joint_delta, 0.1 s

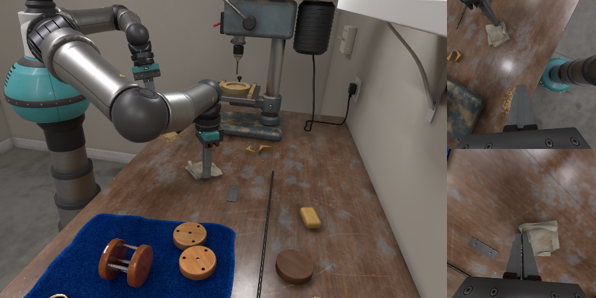R joints 31 75 -46 121 72 -85 52, 305 -304 20, 0 0 -100, 19 98 0, 2. L joints 95 32 -97 134 -98 66 -1, 268 -35 127, 6 -33 -94, -96 23 -14, 0. Torso joints 310. Camera -61 -915 466, 50 73 -46, 84 -55 4

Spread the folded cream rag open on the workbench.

R523500515518525468513502 L500500500500500500500504
